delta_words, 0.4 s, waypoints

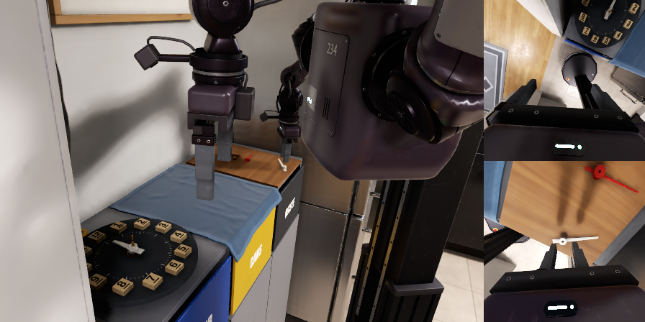R 179 499 1189, 0 100 0, -14 0 99, 30. L -25 211 447, 0 100 0, 15 0 99, 110. Base. Camera 553, 2 40 91, 100 -5 0

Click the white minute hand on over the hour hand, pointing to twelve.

R down 2 near 3 tipaway 0 L away 1 B500500500
